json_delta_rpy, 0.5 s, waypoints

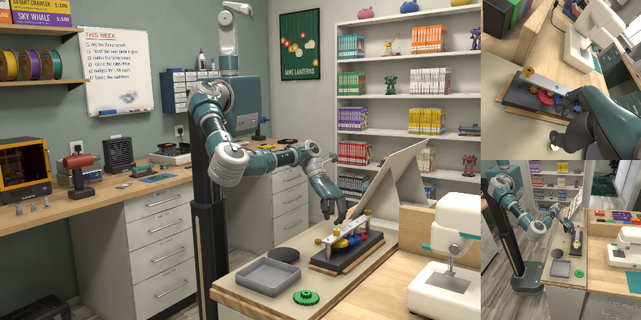R 480 -62 99, -1 0 -100, 93 -38 -1, 32, tips 15 23 124, 23 71 125, 6 70 125, -10 40 66, -21 39 60. Base. Camera 990 -1192 550, -59 78 -20, 80 60 -5

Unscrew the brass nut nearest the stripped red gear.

{"arm": {"position": {"x": 70.7, "y": 70.5, "z": 40.6}, "rotation": {"roll": -0.5, "pitch": 0.2, "yaw": -38.9}, "grip": 0.33, "thumb": {"thumb_x": 0.2, "thumb_y": 0.0, "thumb_z": 0.0}, "index": {"index_x": 0.0, "index_y": -0.7, "index_z": 0.0}, "middle": {"middle_x": 0.0, "middle_y": 0.1, "middle_z": 0.0}, "ring": {"ring_x": -0.1, "ring_y": 0.5, "ring_z": -0.4}, "little": {"little_x": 0.3, "little_y": -0.1, "little_z": 0.1}}, "base": {"forward": -0.2, "left": -0.4, "turn_left": 0.0}}
